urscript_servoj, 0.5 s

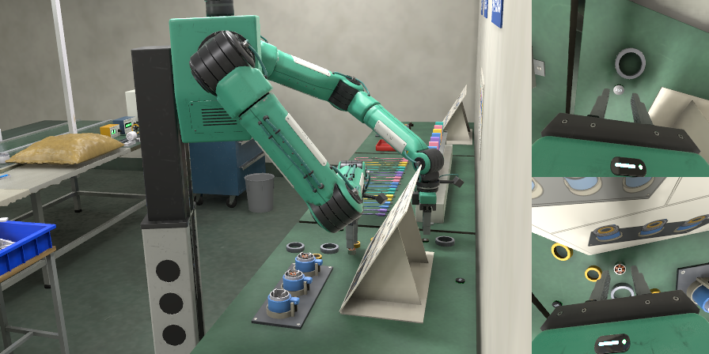R joints 36 7 -82 90 37 -89 99, 392 83 40, -1 0 -100, -34 -94 0, 39. L joints 66 24 -103 70 -104 61 -140, 627 155 45, 0 -1 -100, -20 -98 1, 41. Torso joints 834. Base. Camera 195 -1530 684, -3 96 -26, 100 2 -5
servoj([0.6284, 0.1221, -1.4274, 1.5649, 0.6413, -1.5491, 1.7217]) # right
rq_move(164) # right
servoj([1.1483, 0.4249, -1.8004, 1.2140, -1.8166, 1.0603, -2.4475]) # left
rq_move(161) # left
set_torso([0.834])
set_base([0.000, 0.000, 0.0000])

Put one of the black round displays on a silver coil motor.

servoj([0.6136, 0.1157, -1.4342, 1.5271, 0.6261, -1.5158, 1.7095]) # right
set_base([0.000, 0.000, 0.0002])
